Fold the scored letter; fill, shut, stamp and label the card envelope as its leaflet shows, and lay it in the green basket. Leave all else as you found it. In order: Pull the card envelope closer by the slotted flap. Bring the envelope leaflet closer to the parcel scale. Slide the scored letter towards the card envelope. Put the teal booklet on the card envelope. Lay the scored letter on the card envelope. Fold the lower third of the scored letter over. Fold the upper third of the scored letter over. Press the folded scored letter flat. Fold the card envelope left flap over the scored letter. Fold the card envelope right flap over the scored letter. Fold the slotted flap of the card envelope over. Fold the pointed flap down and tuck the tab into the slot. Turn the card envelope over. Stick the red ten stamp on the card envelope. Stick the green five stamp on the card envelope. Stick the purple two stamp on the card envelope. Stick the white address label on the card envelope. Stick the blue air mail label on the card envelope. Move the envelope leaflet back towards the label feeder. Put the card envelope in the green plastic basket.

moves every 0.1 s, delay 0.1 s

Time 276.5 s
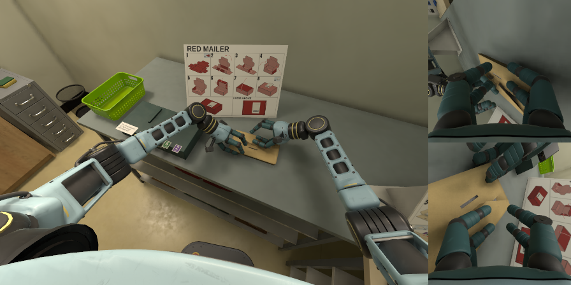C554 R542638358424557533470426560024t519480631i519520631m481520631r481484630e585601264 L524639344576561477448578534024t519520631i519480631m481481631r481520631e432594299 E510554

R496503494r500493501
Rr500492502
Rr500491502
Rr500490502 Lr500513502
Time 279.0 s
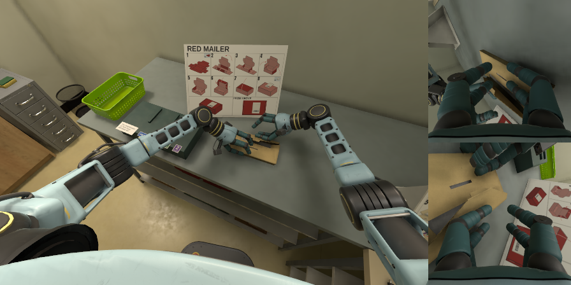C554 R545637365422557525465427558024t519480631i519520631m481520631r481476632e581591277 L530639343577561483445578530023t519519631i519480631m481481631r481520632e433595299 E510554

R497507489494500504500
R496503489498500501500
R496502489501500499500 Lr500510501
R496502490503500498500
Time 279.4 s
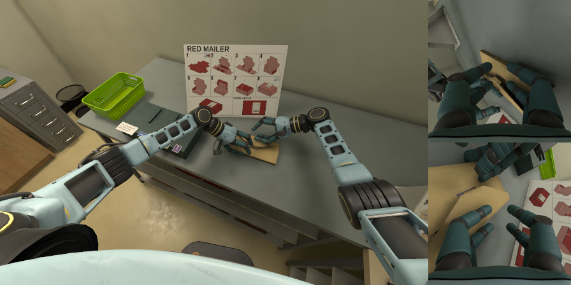C554 R544638362421557522466429561024t519480631i519520631m481520631r481482631e581593275 L530639343577561483445578530023t518519631i519480631m481481631r481520632e433595299 E510554

R496502492503500499500r500498500 Lt500504501
R496502494 Lt500505502
R497502495501501501500r500497500
R497502497
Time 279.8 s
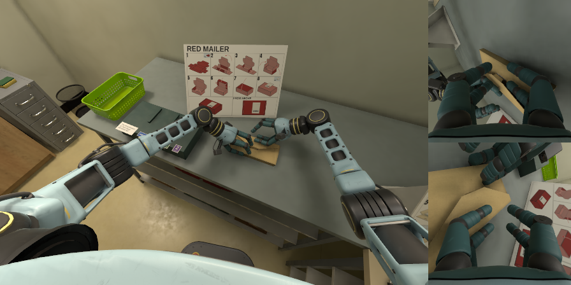C554 R543638360422558523464428559024t519480631i519520631m481520631r481482631e582595272 L530639343577561483445578530023t519519631i519480631m481481631r481521631e433595299 E510554

Rr500496501
Rr500495501
Lt499505501r500509502
Rr500495501
R498502499r500494501
R499502500
R499503501r500494501
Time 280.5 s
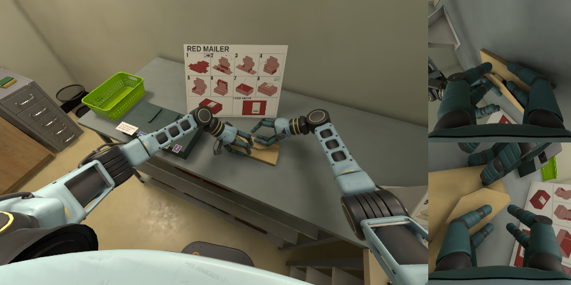C554 R543638361422558524464427559024t519480631i519520631m481520631r481481631e583596272 L530639343577561483445578530023t518520631i519480631m481481631r481521631e433595299 E510554

Rr500494501 Lt500506501
Rr500494501
Rr500494501 L501504500499500500500r500508502
hold
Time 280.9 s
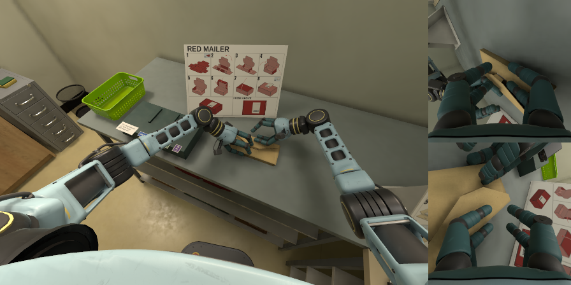C554 R544638361422558524465428559024t519480631i519520631m481520631r481480631e582595273 L530639343577561483445578530027t519523632i519480631m481481631r481520631e434595299 E510554

R499502499 L501503499t499502500
Lt499501500
R499502500 Lt499500500
R500502501 L500503498
R500502501502500500500 Lt500499500
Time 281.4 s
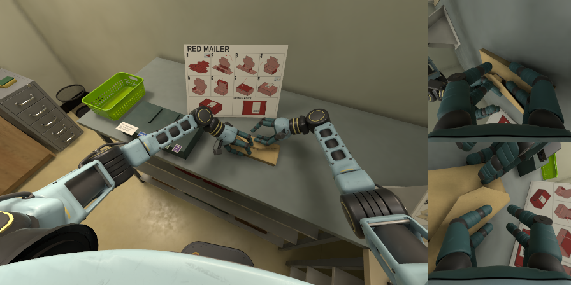C554 R544638361422558524465428559024t519480631i519520631m481520631r481479631e582595273 L530639343577561483445578530027t518523632i519480631m481481631r481520631e434595299 E510554

R500502500503500499500 Lr500510502
R500501499506500497500r500497500 Lt500498499
R499501498508500496500r500498500
Rr500499500
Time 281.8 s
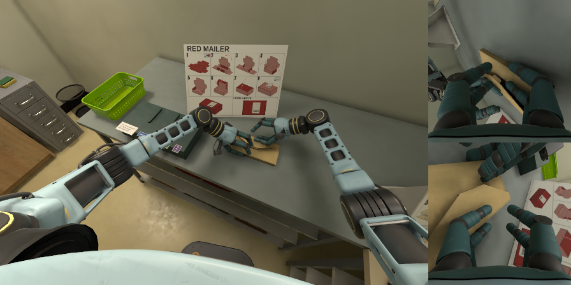C554 R544639362423558526463426556023t519480631i519520631m481520631r481477632e583596271 L530639343577561483445578530025t519522631i519480631m481481631r481519631e433596298 E510554

Rr500500499 Lt500499500r500511502
Rr500501499
Rt499499500r500501499 Lr500512502
Rr500501500 Lt499499500
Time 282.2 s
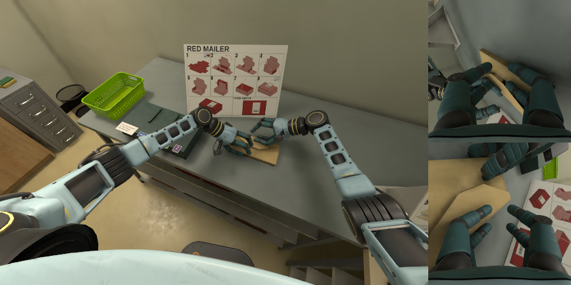C554 R543639362424559528461425553023t519480631i519520631m481520631r481478631e583597270 L530639343577561483445578530024t519521631i519480631m481481631r481519631e433596298 E510554

Rr500501500 Lr500512503
R500501499502500499500t500499501r500501500 L500503497
Rr500501500 Lt500499500
R500501500502500499500r500501500 L500504496r500513502
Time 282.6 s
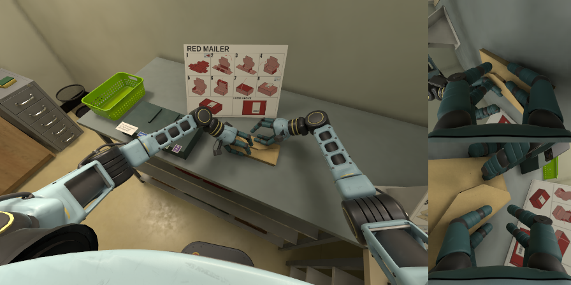C554 R544639362425559529461424552023t518481631i519520631m481520631r481479631e583597269 L529639343577561483445578530023t518520631i519480631m481481631r481519631e433596298 E510554

R500501501502500499500
R500501501t501498500 L500503496
R500501501502501499500r500501501 L500503496
Rt500498500 L500503496t500501500r500514503
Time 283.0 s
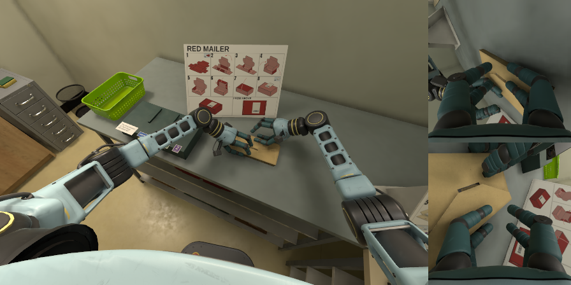C554 R544639362426560530460424551023t519481631i519520631m481520631r481480631e583597269 L529639342577561483445578530023t518519631i519480631m481481631r481519631e433596298 E510554

hold
Rt500497501r500499500
Rt500497501
Lr500514503
hold
R499500497502500499500
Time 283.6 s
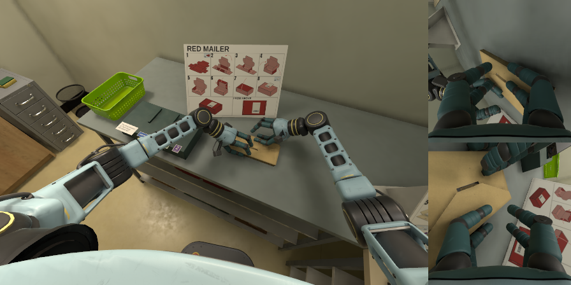C554 R544639362426560531460424551023t519480631i519520631m481520631r481480631e583598269 L529639342577561483445578530024t518520631i519480631m481481631r481519631e432596298 E510554

R498501494503500498500t499497501
R496501492504499497500
R496501490505499497500r500501500 Lr500515503
R496501491506500497500t500496501
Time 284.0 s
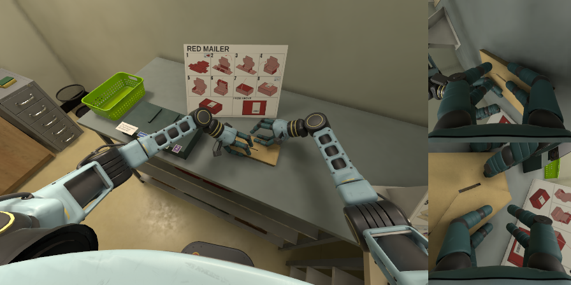C554 R543639360428561533457423547023t518481631i519520631m481520631r481480631e585600266 L529639342577561483445578530024t518520631i519480631m481481631r481519631e432596298 E510554

R496502492505500497500e507505488
R496502495504500498500
R497502496502500499500t501496501r500498500
R496499499r500497500 Lr500516502
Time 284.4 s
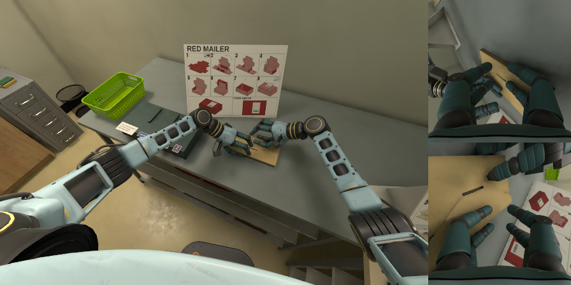C554 R543639359430561536454422543023t518481631i519520631m481520631r481482631e587601263 L529639342577561483445578530024t518520631i519480631m481481631r481519631e432596298 E510554

R495495501t501495501
R493491503r500496500
R492488505 Lr500516503
R494490504t500502499r500499500 Lt501500500
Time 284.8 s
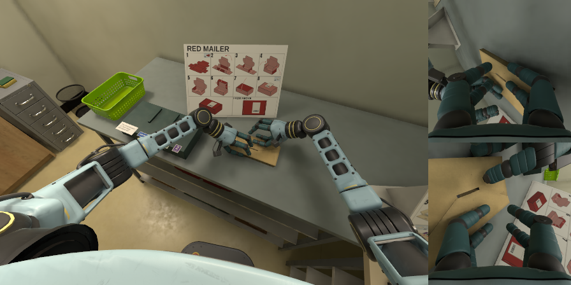C554 R541636360430561536455422543028t519476632i519520631m481520631r481479631e587600264 L529639342577561483445578530024t518520631i519480631m481481631r481519631e432596298 E510554

R497494502t500503499r500501500 Lr500517503
hold
Rt500502500
Lt499500500
R500498500t500494500i500506500m500507500r500493500 L500503498r500517503
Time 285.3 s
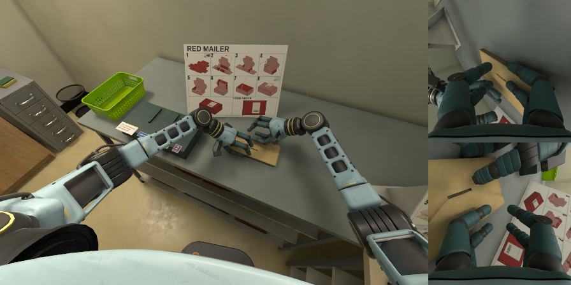C554 R540635361430561537455422543024t519480631i519520631m481520631r481480631e586600264 L529639342577561483445578530024t519520631i519480631m481481631r481519631e432596298 E510554

R499488500t500481500i500518500m500519500r500481500 L501499497
R499478501t500471500i500529500m500529500r500471500 L500493495
R498472500499503499500t500465500i500536500m500536500r500464500 L493485492499500499500
R499474498496506498500t500471498i500534498m500533498r500467498 L484479488498500497500
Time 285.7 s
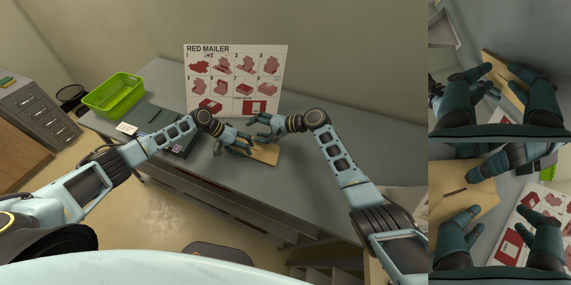C554 R539629361430561537455422544080t519450632i519547632m481547632r481453632e587599264 L529637340577561483445578530024t518520631i519480631m481481631r481528633e430596298 E510554

R500483494493511496500t500481497 L473474480496499492500r500508500
R502492492490514495500 L466473472493498486500r500492499
R502499490488517495500 L462473467492497482500r500487498
R503502490487518495500m500502499 L460473465491497480500r500487498e453505463
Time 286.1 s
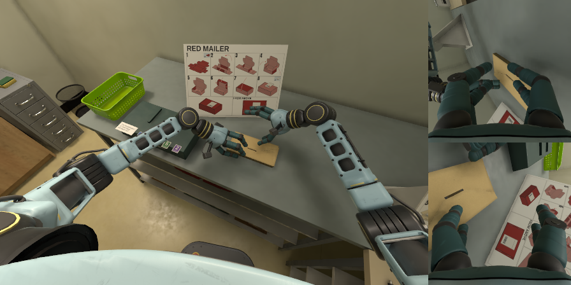C554 R540625359440569540459430559112t519432629i519569630m481568630r481432630e590598263 L519628332585549481455586523024t518520631i519480631m481480631r481528633e416598290 E510554

R503504490487518495500 L461474465490498480500
R504504491487518495500 L461474465490498480500r500496499
R505504491488518494500 L461474465490498479500
R505503491487517494500 L461474464491497479500
